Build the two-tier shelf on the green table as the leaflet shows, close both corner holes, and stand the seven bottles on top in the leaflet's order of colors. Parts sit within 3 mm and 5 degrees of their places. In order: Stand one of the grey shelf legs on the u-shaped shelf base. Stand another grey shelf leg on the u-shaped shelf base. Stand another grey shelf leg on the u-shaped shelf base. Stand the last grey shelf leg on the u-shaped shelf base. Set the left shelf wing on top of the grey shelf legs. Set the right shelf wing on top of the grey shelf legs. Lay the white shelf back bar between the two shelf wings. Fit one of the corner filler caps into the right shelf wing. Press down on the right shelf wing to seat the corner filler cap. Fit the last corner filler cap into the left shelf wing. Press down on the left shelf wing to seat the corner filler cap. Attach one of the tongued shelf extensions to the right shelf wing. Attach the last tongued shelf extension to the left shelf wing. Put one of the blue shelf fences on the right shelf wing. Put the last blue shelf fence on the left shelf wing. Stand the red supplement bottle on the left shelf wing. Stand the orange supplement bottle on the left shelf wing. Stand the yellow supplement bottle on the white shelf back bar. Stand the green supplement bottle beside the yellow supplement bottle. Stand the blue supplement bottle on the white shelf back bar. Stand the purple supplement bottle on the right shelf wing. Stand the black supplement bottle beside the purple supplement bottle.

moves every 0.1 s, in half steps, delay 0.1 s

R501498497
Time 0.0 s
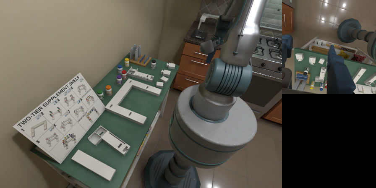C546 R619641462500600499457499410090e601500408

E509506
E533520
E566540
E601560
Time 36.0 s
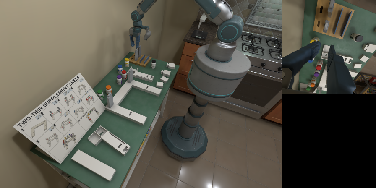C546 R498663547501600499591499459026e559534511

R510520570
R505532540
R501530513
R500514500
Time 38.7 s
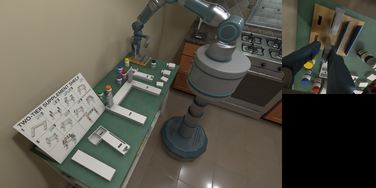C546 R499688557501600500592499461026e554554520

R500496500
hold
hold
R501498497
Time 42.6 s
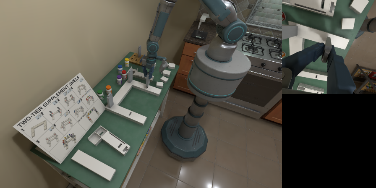C546 R524677460501600499591499459015e554522462

R501508502
R499520503
R499522503
R501518502
R503514501
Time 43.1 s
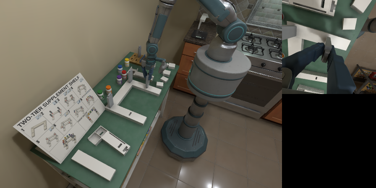C546 R523681460501600499591498459015e551526462

R505514502
R504518500
R503518501
R503512501
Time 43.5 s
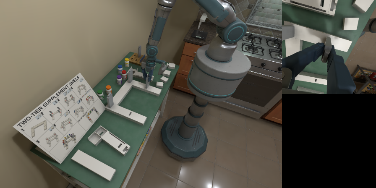C546 R524685460501600499591499459015e549529462

hold
hold
R503502501500500500511
hold
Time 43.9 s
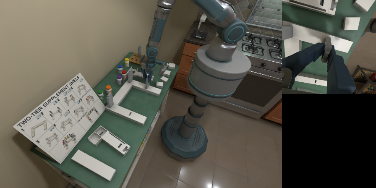C546 R524685460501600500591499459015e549529462

hold
hold
R504490500
R506478499
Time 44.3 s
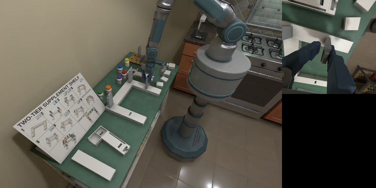C546 R524686460501600500591499459026e549529462

R506456499
R506434499
R501418513
R498414534
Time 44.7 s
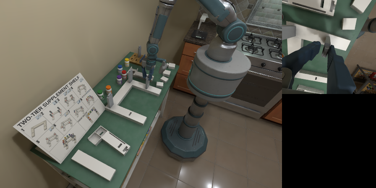C546 R524676460501600500591499459026e556520463

R493430565
R486460594
R484484613
R485496619
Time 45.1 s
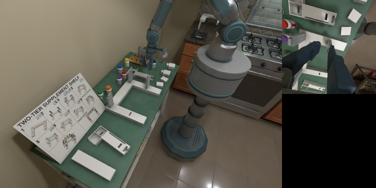C546 R522665475501600499591499459026e561514474

R484496618
R486496617503498501500
R486494617
R486496619
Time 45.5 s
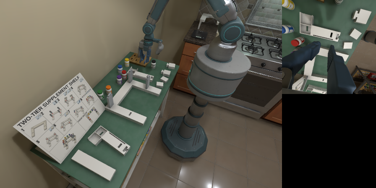C546 R518664499501600499592499460026e562517488

R483496619
R485496618
R484494617
R484494617
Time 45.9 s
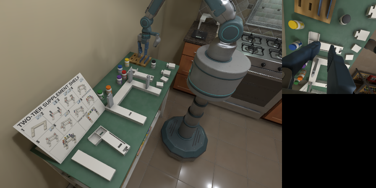C546 R514664523501600499592499460026e563521502

R484496615
R484496615
R484496615
R484494615503498501500
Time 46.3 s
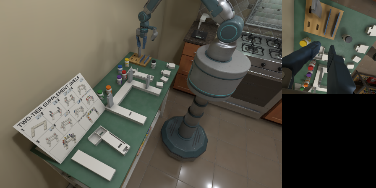C546 R510663547501600499592498460026e564529514

R486500610
R486508601
R490520577
R493532544
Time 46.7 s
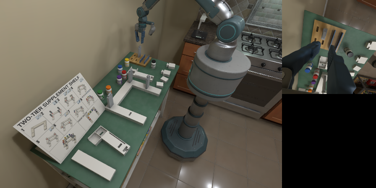C546 R507664569501600499592499461026e564540524

R496530517
R500516500
hold
R501496497
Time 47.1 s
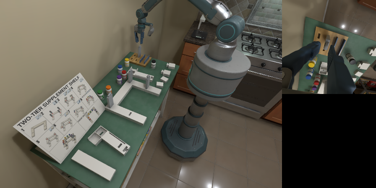C546 R506670573501600499592499461026e563544526

hold
R501498497
hold
hold
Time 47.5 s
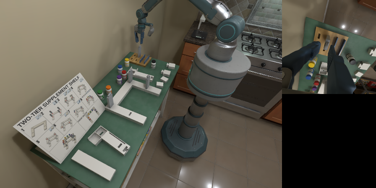C546 R506670574501600500592499460026e563544526

R501496493
hold
hold
hold
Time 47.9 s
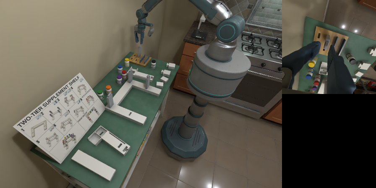C546 R506669573501600500592499460026e563544526

R502518495
R503538492
R503552492500498500500
R503552497501498502500
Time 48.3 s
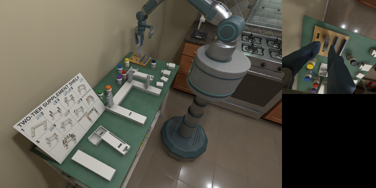C546 R506676572501600500592499461026e561548527

R501550497
R501546497
R499534498
R497522499
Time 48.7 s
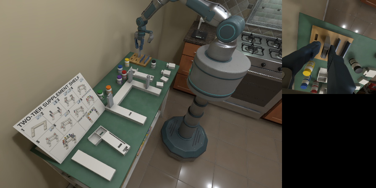C546 R506686572500600500592500461026e560555528

hold
R501500497
hold
R501498497500500500474
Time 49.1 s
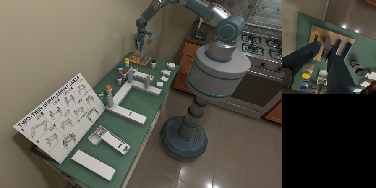C546 R506688572500600500592500461026e559557528

hold
R499496498
hold
hold
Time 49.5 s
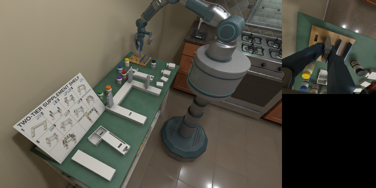C546 R506687573500600500592500461015e559557529

hold
hold
R501498497
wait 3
R501470497
R502442490
R499426461
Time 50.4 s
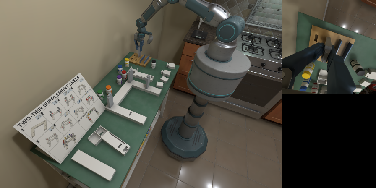C546 R506684573500600500592500461015e560553528

R497432427
R493442403
R494454394
R494462389
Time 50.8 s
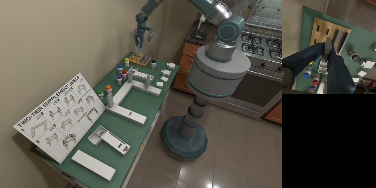C546 R505672558500600500592500461015e560538517

R494466389
R495466387
R495468387497502499500
R495468387
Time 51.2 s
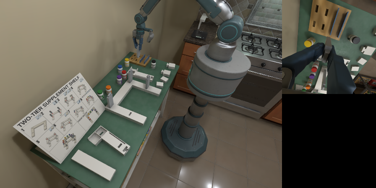C546 R503665535500600500592500461015e559527504

R493468389
R495468389
R495468389
R495468389
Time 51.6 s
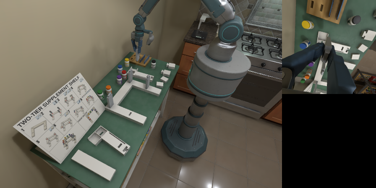C546 R502659513500600500592500460015e560520490

R495468389
R495470389
R496474388
R496488388
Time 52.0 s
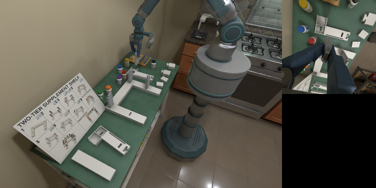C546 R500653490500600500592500460015e561515477

R495504389
R495516389
R495520389
R496520388498502501500
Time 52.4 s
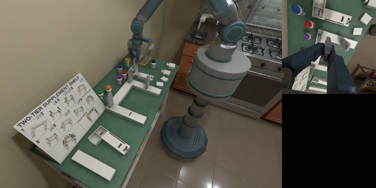C546 R499655467501600500592499460015e559517464

R496520388
R496520388
R496522390
R496522390
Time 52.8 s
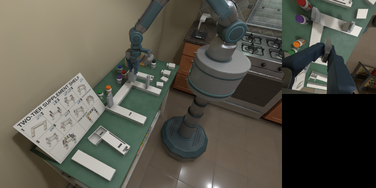C546 R498659443501600501591499459015e556521451

R496520390
R496520390
R496520390
R496520390497500499500
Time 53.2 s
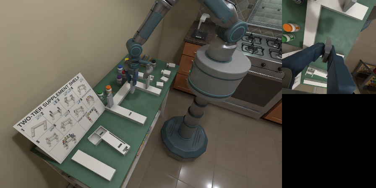C546 R496664420501600501591500460015e554528438

R495522392
R497528402
R500534417
R499538445
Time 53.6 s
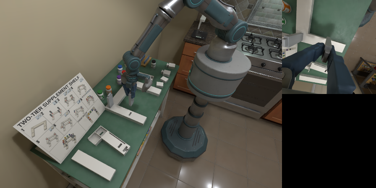C546 R495670399502600500591499459015e553537426

R499538474
R500524496
R503508501
hold
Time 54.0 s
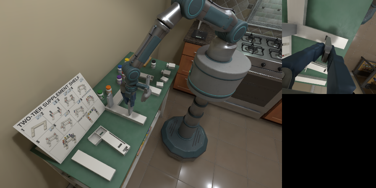C546 R494677394501600500591499459015e552542424

hold
hold
hold
R503496503
R505496506
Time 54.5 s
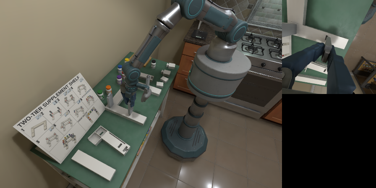C546 R494677393501600500591499459015e552542424

hold
hold
hold
R500502504
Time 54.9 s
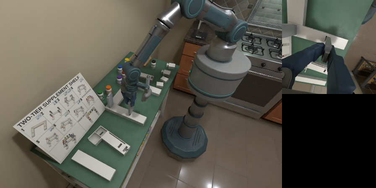C546 R495677394501600500591499459015e552542424

R498508505
R496512506501502502500
R496512506
R498510505
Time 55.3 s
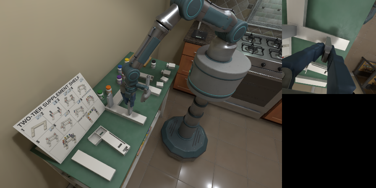C546 R494680395501600500591499459015e551544424

R502508504
R503508501
R504512500
R503514501
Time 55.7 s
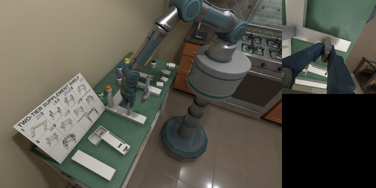C546 R493682395501600500591500459015e550546424

R503514501
R503514501
R503512501
hold
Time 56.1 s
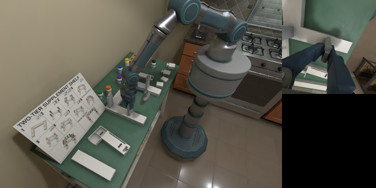C546 R493686395501600500591499459015e549549423

hold
R503502503500500500511
hold
hold
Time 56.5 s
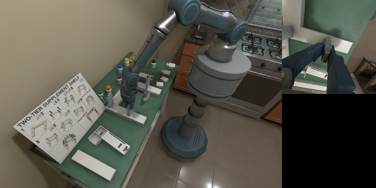C546 R493686396501600500591499459026e549549423

hold
R504494500
R505484497
R505470497500500500540
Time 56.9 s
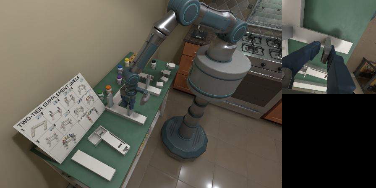C546 R494685395501600500591499459026e549548423

R506448499500500500540
R505428502500502500528
R507412515500506500500
R508414532500514500500
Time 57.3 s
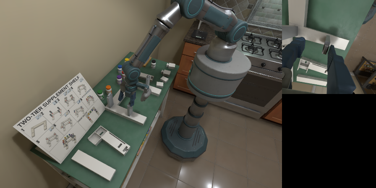C546 R494673396500600500590500457068e553539425

R512442556500524500500
R515478576502532499500
R518504587502536499500
R518512587500538500500
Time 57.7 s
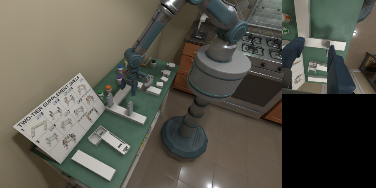C546 R497666410500600500580500439068e555530433

R519514587500538500500
R521516586500538500500
R519518586500538500500
R518518586500538500500
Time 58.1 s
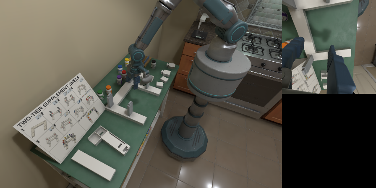C546 R500670427500600499560499420068e553528443

R518516587501538498500
R518516587501538498500
R518516585502536501500
R520518586502536501500
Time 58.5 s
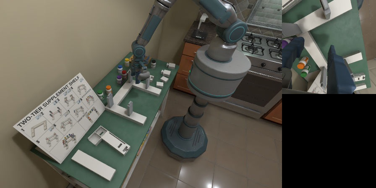C546 R503674445501600499536499407068e551528453

R519516586502538501500
R517518587500538500500
R519518586500538500500
R519518586502538500500
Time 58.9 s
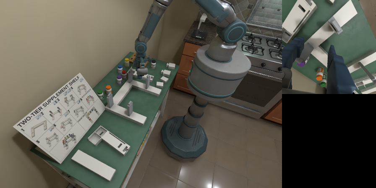C546 R506678463501600499510499400068e549529464

R518516586502538500500
R518518586502536500500
R520522587500538500500
R518528585500536502500
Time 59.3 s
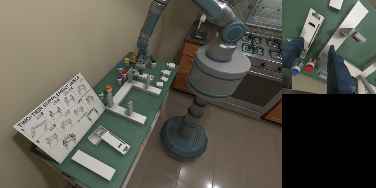C546 R510683480501600499482499402068e548531476

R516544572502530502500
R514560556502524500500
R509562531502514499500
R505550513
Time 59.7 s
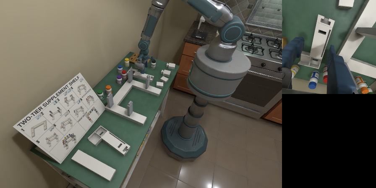C546 R512694492501600499465500406068e545540485

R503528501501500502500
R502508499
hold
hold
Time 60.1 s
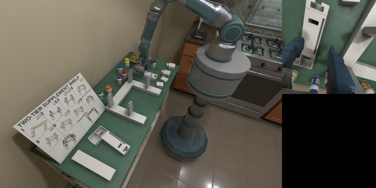C546 R512698492500600500465500406068e543543486

hold
hold
R505476513
R509454529
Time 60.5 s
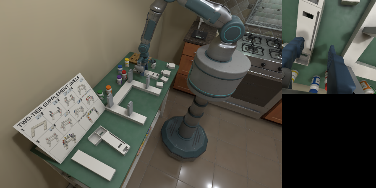C546 R512697493500600500465500406068e544542486

R517436551500502500500
R524434568
R525438582
R529450592
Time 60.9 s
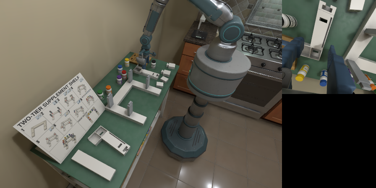C546 R516684505500600500464500407068e552532494

R529456596
R530458598502502499500
R529456596
R529456596
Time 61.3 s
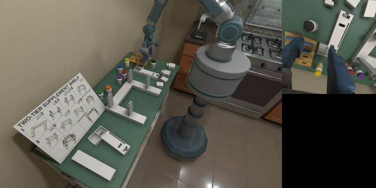C546 R521675525500600500464500407068e561526505

R529458594
R527460588502502499500
R521466574
R517474552
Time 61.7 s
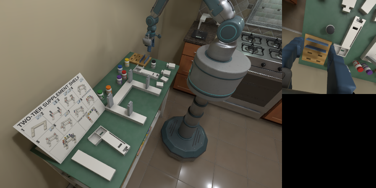C546 R526668544500600500463500407068e569523513

R511486526
hold
R501498497
hold
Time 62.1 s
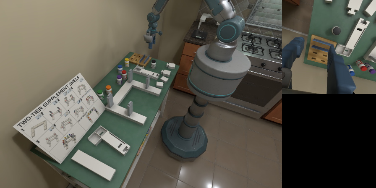C546 R527666547500600500463500407068e570523515

hold
hold
R500498496
hold
R500498496
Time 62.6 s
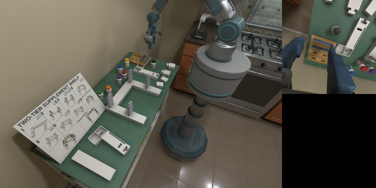C546 R527666547500600500463500407068e570523515

hold
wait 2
B500502500
B498508500
B496518500
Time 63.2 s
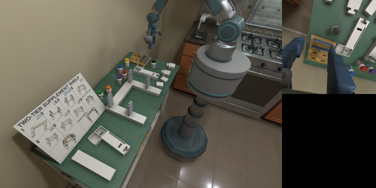C546 R527666547500600500463500407068e569523513

B493528500
B492538500
B490546500
B488553500
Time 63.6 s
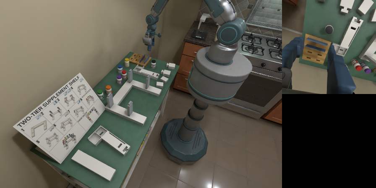C546 R524666534500600500463500407068e566523499

B486560500
B486565500
B485568500
B484570500
